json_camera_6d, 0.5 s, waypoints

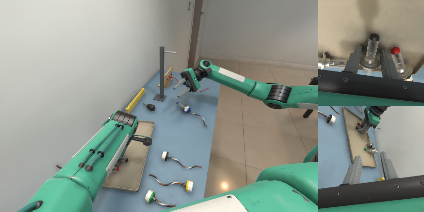R 91 -70 711, -71 61 -36, -49 -79 -36, 36. L -162 206 598, -25 72 64, -22 60 -76, 36. Camera 1353, -1 -79 -62
{"right": {"position": [0.091, -0.070, 0.711], "rotation": [0.508, 0.079, -0.858, -0.492, -0.791, -0.364], "gripper": 0.036}, "left": {"position": [-0.162, 0.206, 0.598], "rotation": [0.942, 0.336, -0.010, -0.224, 0.604, -0.765], "gripper": 0.036}}

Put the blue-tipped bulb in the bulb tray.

{"right": {"position": [0.091, -0.070, 0.711], "rotation": [0.508, 0.080, -0.858, -0.490, -0.792, -0.365], "gripper": 0.036}, "left": {"position": [-0.157, 0.190, 0.584], "rotation": [0.941, 0.339, -0.020, -0.233, 0.602, -0.764], "gripper": 0.036}}
